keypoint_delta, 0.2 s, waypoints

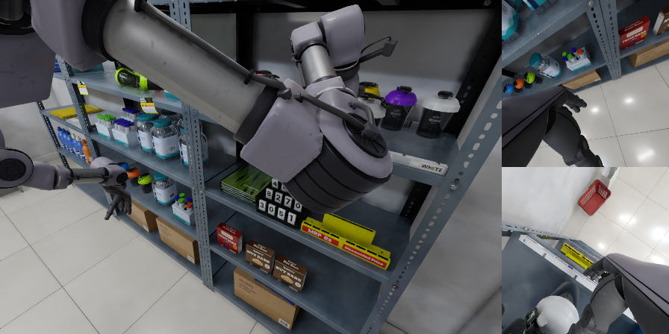R 277 167 585, 59 44 68, -20 89 -40, 96, tips 15 -11 123, 26 102 126, 5 105 125, -16 105 122, -40 101 104. L -537 671 731, -19 87 -46, -16 -49 -86, 96, tips 15 12 123, 26 -105 124, 5 -106 125, -16 -106 122, -40 -102 103. Base. Camera 1529, 2 50 87, 100 -3 0

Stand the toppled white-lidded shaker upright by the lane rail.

R482515522531458467526472516t500500500i500502499m500500500r500500500l500500501 L500500500 B500500500
